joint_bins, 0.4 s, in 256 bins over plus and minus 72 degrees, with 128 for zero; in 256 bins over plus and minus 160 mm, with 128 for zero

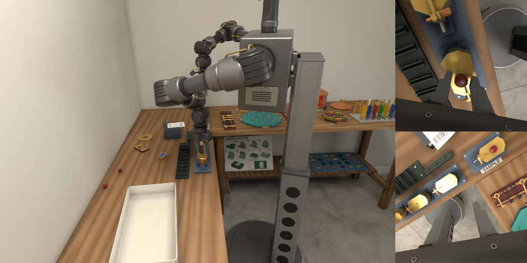R joints 105 50 -118 121 -71 0 -21, 440 -341 283, 0 0 -100, -1 -100 0, 40. L joints 73 -5 -117 97 -67 -20 -92, 352 -3 84, 0 0 -100, -97 23 0, 31. Torso joints 902. Base. Camera -39 1091 762, 32 -84 -43, -94 -33 -4

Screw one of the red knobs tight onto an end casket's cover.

128 128 128 128 128 128 128 92 124 130 134 127 122 125 214 71 128 128 128 128
